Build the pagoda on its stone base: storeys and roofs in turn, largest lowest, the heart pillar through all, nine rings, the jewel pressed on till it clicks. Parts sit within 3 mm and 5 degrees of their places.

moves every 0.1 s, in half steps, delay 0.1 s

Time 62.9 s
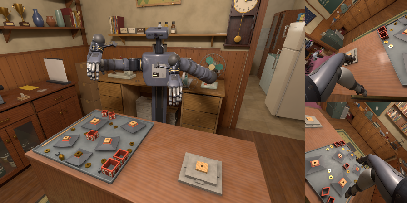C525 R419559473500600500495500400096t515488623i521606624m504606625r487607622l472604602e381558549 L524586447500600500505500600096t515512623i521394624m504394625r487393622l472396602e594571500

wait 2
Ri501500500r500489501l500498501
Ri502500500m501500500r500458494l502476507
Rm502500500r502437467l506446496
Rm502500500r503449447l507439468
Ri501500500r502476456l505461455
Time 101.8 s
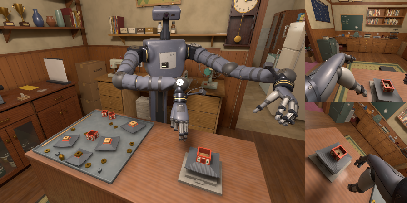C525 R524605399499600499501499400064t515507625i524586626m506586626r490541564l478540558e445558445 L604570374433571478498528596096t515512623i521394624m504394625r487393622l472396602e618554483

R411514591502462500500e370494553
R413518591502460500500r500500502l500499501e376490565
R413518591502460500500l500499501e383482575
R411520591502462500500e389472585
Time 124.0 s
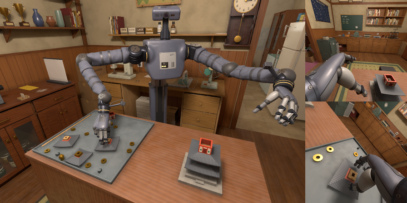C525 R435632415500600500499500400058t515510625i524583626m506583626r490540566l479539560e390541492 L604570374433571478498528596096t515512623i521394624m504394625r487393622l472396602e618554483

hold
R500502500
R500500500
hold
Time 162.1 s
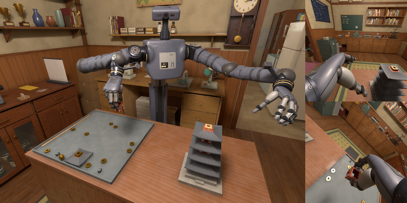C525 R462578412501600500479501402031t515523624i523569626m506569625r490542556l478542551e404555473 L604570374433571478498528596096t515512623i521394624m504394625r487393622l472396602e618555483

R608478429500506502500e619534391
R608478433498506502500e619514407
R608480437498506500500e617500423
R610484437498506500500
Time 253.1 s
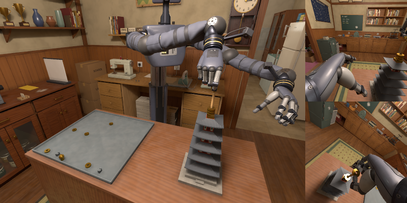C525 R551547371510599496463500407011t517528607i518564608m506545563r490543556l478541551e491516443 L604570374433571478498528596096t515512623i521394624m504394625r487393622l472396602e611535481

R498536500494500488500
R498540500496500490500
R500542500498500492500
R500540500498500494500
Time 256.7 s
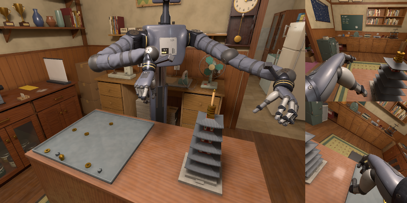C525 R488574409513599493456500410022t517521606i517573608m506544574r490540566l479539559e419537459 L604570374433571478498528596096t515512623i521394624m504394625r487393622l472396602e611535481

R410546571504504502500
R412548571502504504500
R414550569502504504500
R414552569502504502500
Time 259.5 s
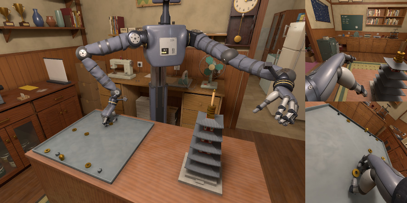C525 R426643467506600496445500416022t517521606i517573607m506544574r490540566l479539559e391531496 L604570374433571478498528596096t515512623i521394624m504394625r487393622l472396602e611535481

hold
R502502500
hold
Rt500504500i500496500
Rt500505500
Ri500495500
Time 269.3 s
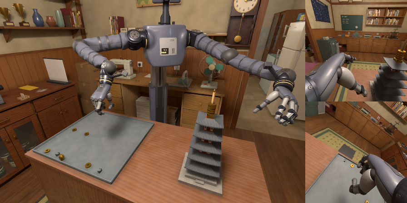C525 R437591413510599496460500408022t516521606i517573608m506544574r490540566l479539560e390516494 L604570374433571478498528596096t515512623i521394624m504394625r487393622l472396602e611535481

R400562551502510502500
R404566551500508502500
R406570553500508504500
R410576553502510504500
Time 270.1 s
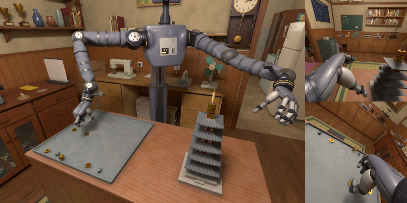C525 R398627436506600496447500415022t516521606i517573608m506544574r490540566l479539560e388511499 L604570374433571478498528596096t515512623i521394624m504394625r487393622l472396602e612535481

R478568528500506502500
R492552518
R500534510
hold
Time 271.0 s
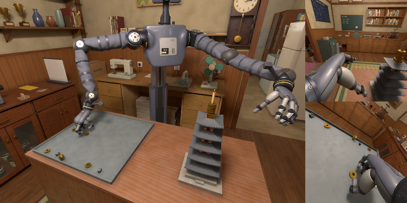C525 R396639439506600496446500416022t516521606i517573608m506544574r490540566l479539560e389520496 L604570374433571478498528596096t515512623i521394624m504394625r487393622l472396602e611535481

R500524502
R500522500
R500518500
R498512500
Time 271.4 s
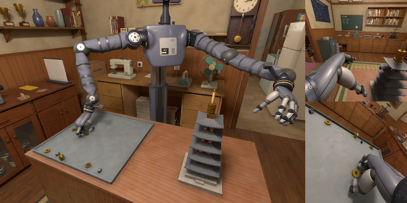C525 R395643440506600496446500416022t516521606i517573608m506544574r490540566l479539560e390524495 L604570374433571478498528596096t515512623i521394624m504394625r487393622l472396602e611535481

R500506500
R502502500
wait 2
Rt501505500i501495500
hold
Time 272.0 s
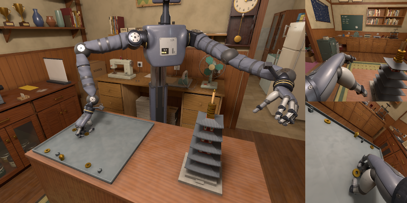C525 R395643439506600496446500416022t516521606i517573607m506544574r490540566l479539560e390525495 L604570374433571478498528596096t515512623i521394624m504394625r487393622l472396602e611535481

hold
Ri500496500
Ri500496501
Rt500502501i500496501
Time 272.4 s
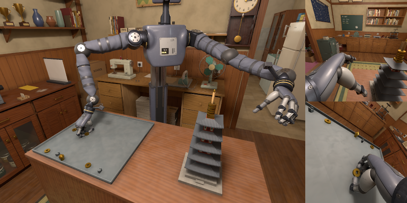C525 R396644440506600496446500416014t517526606i517566607m506544574r490540566l479539560e390525495 L604570374433571478498528596096t515512623i521394624m504394625r487393622l472396602e611535481

Rt500503500i500495500
Rt500499500i500499500
Rt500502499i500498499m500500499r500501499l500500499
Rt501504498i501496498m500500497r500500497l501500497
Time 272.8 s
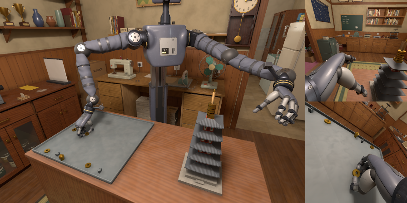C525 R396643439506600496446500416013t517526606i518565608m506544574r490540566l479539560e390525495 L604570374433571478498528596096t515512623i521394624m504394625r487393622l472396602e611535481

R500490500
R498470498t500504499i501495499m500500497r500500497
R500446490m500500497r500500497l501500497
R506428484500498500500m500500497
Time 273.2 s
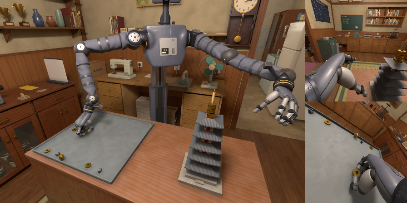C525 R395639439506600496446500416011t518528606i518564608m506544570r490540562l479539557e389520496 L604570374433571478498528596096t515512623i521394624m504394625r487393622l472396602e611535481

R520412476500496500500i501495498m500500497r500500497
R536402466500494500500m500500497r500501497l500500498
R550398460500492500500
R564402456500490500500m500500497r500501498l500501498
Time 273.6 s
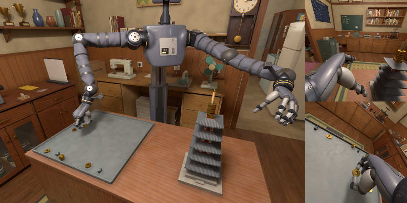C525 R401619433505600496448499414011t518528606i518564608m506544566r490540559l479539554e388507501 L604570374433571478498528596096t515512623i521394624m504394625r487393622l472396602e611535481

R574408453500490500500
R580414451500492500500
R586420451500492500500m500501498r499501499l500501499
R590426451500490498500
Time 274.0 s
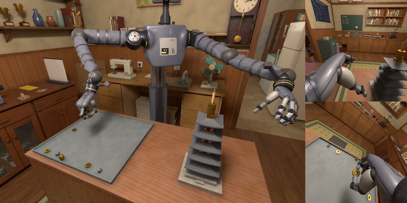C525 R418599422505600496454499411011t518528606i518564608m506544564r490541558l479540552e388507500 L604570374433571478498528596096t515512623i521394624m504394625r487393622l472396602e611535481

R594432451500490498500
R596434451500492500500r500501499l500501499
R600436451500492500500
R602440449500492500500e537566426
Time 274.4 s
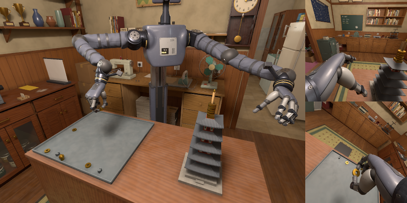C525 R440583412506600497461499408011t518528606i518564608m506545563r490542556l478541551e391520490 L604570374433571478498528596096t515512623i521394624m504394625r487393622l472396602e611535481

R602442449500492500500e551556414
R604444451500492500500
R606448453500492500500
R608448451500492500500
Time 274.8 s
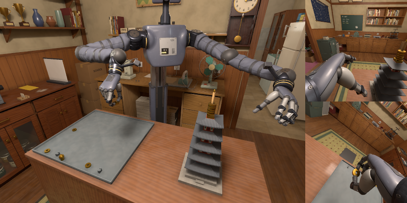C525 R463571401506600498467500406011t518528606i518564608m506545563r490542556l478542551e405531471 L604570374433571478498528596096t515512623i521394624m504394625r487393622l472396602e612535481

R608452453498490500500
R608454453498490500500
R610454453500492500500e599494427
R612456455500492500500e602486435
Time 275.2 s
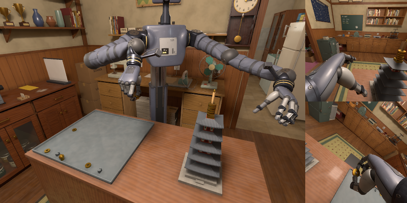C525 R487560390507600498473500404011t518528606i518564608m506545563r490542556l478542551e427533453 L604570374433571478498528596096t515512623i521394624m504394625r487393622l472396602e612535481

R612458457498492500500e602480445
R612460457498492500500
R612460457498492500500
R614464457498492498500
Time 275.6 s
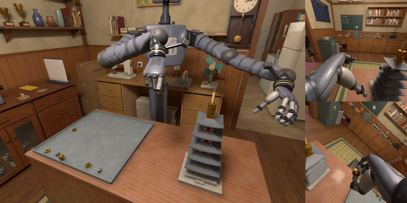C525 R513551380506600499480500402011t518528606i518564608m506545563r490542556l478542551e451528442 L604570374433571478498528596096t515512623i521394624m504394625r487393622l472396602e611535481

R614468461498492498500
R612470465498492500500
R602476473498492500500
R586484481
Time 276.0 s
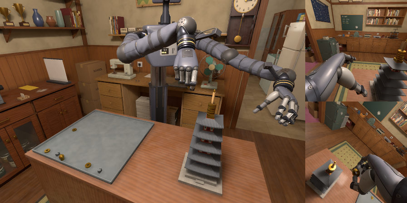C525 R541543372506600499487500401011t518528606i518564608m506545563r490542556l478542551e477520440 L604570374433571478498528596096t515512623i521394624m504394625r487393622l472396602e611535481

R564494490498498498500
R540506500
R520510504
hold
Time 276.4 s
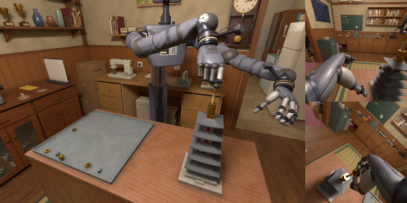C525 R551543371507600499488500401011t518528606i518564608m506545563r490542556l478542551e487518442 L604570374433571478498528596096t515512623i521394624m504394625r487393622l472396602e611535481

hold
hold
hold
R500506500
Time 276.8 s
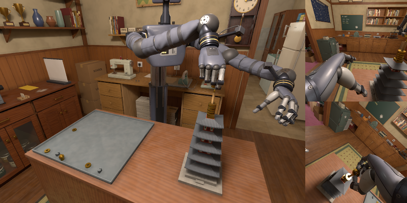C525 R551544371507600499488499401011t518528606i518564608m506545563r490542556l478542551e487518442 L604570374433571478498528596096t515512623i521394624m504394625r487393622l472396602e611535481

R498514500e492500498
R498522500498500492500e480514496
R498528500498500486500
R498536500498500486500
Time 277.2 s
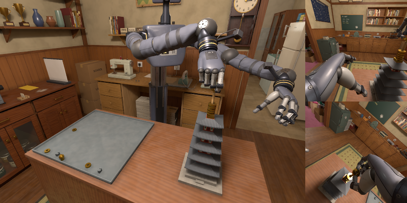C525 R551548371512599498488499401011t518528606i518564608m506545563r490542556l478542551e483521441 L604570374433571478498528596096t515512623i521394624m504394625r487393622l472396602e611534481

R500536500498500490500
R500534500500500494500
R502530500
R500522500
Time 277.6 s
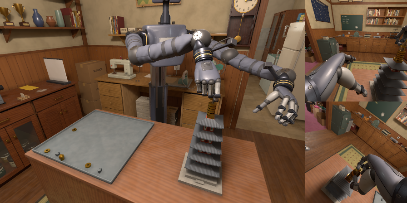C525 R552556371517598497488500401011t518528607i518564608m506545563r490542556l478542551e481527442 L604570374433571478498528596096t515512623i521394624m504394625r487393622l472396602e611534481

R500516502
hold
R500502500
hold
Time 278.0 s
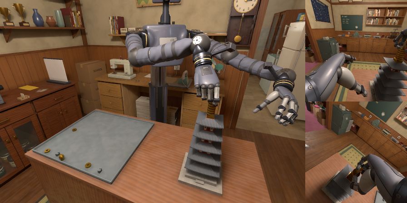C525 R552558371517598497488499401011t518528606i518564608m506545563r490542556l478542551e480528442 L604570374433571478498528596096t515512623i521394624m504394625r487393622l472396602e611534481

hold
Rt500502499i500496498r500501500
Rt500501500i500498500r500501500
Rt500499500i500501500r500499500
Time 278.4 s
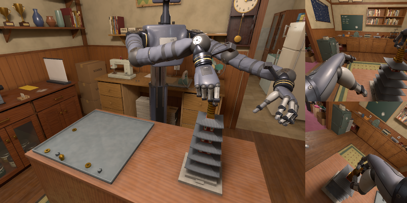C525 R552558371517598497488499401012t518528607i518565608m506545563r490543556l478542551e480528442 L604570374433571478498528596096t515512623i521394624m504394625r487393622l472396602e611534481

Rt499498500i500502500r500499500
Rt499496501i500503500
Rt500495501i500504499
Rt499494500i499507499m500499505r500500503l500500503
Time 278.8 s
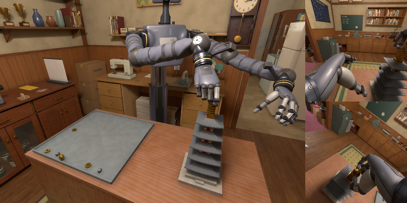C525 R552558371517598497488499401017t517524608i518568608m506545563r490542556l478541551e481528442 L604570374433571478498528596096t515512623i521394624m504394625r487393622l472396602e611534481

Rm500499506r500499504l500499503
Rt499498499i499503500m500501507r500499507l501498506
Rm500500506l500499504
R498498500m500500505r500499504
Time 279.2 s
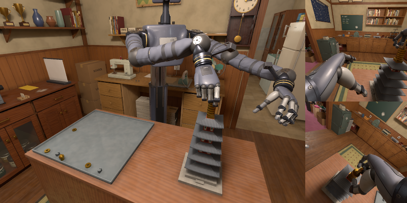C525 R552558371517598497488499401023t516520607i517573608m506544570r490541563l479540556e481528442 L604570374433571478498528596096t515512623i521394624m504394625r487393622l472396602e611534481

R490484498m500499504r500500502l500500502
R476472496r500500502
R450476502
R424486511l500500501
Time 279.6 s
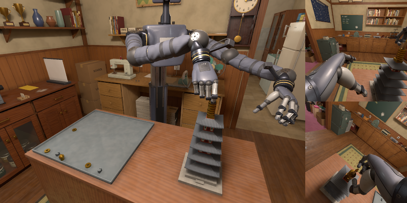C525 R544553371517598497488499401023t516520607i517573608m506543574r490541565l478540558e475527441 L605570374433571478498528596096t515512623i521394624m504394625r487393622l472396602e611534481

R402498523500500502500e400516501
R388508533e384520511
R382518539502498502500l501499501e380524523
R382520543
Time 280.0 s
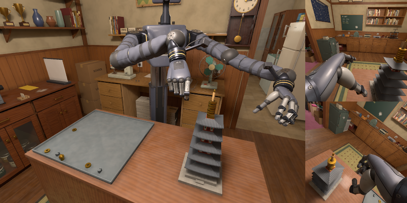C525 R519556378516599497488499401023t516520607i517573608m506543574r490541566l479539560e451532443 L604570374433571478498528596096t515512623i521394624m504394625r487393622l472396602e611534481

R384524545502498502500
R384528545
R384530547502498502500
R384532547
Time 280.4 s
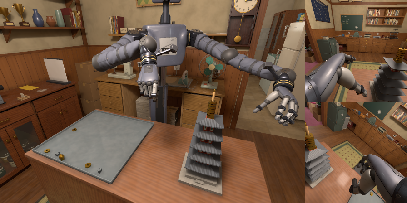C525 R493562388515599498489499401023t516520607i517573608m506543574r490541566l479539560e425536455 L604570374433571478498528596096t515512623i521394624m504394625r487393622l472396602e611534481

R386532547502498502500e395484577
R388534549e401470583
R390536549500498502500
R390536549500498502500
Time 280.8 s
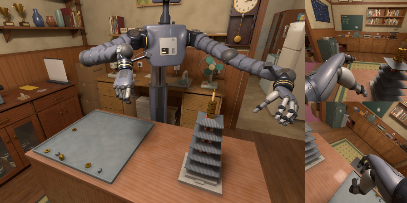C525 R470569397513599498490499400023t516520607i517573608m506543574r490541566l479539560e403530474 L604570374433571478498528596096t515512623i521394624m504394625r487393622l472396602e611534481

R390538549502498502500
R390540549
R392542549500500502500
R394544549500500502500
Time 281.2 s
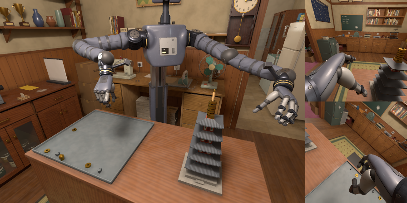C525 R446578408512599498491499400023t516520607i517573608m506543574r490541566l479539560e390515494 L604570374433571478498528596096t515512623i521394624m504394625r487393622l472396602e611534481

R394546551502498502500
R394548551
R394550549500500502500e498448542
R396552551e500464534
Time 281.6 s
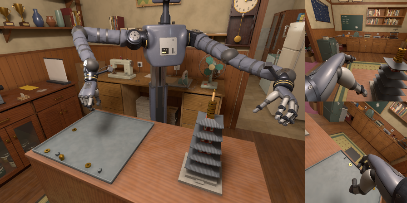C525 R422589420511599499492500400023t516520607i517573608m506543574r490541566l479539560e387499506 L604570374433571478498528596096t515512623i521394624m504394625r487393622l472396602e611535481

R398552551500498502500
R400556551
R404562551500498502500
R406566551
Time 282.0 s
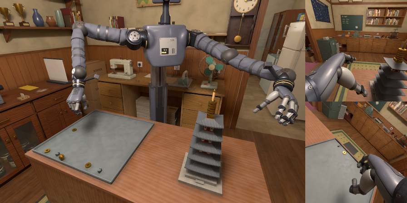C525 R399601431509600499493500400023t516520607i517573608m506543574r490541566l479539560e387496510 L604570374433571478498528596096t515512623i521394624m504394625r487393622l472396602e612535481

R408570551500500502500
R412574551500498504500
R422580551
R434584550502500502500
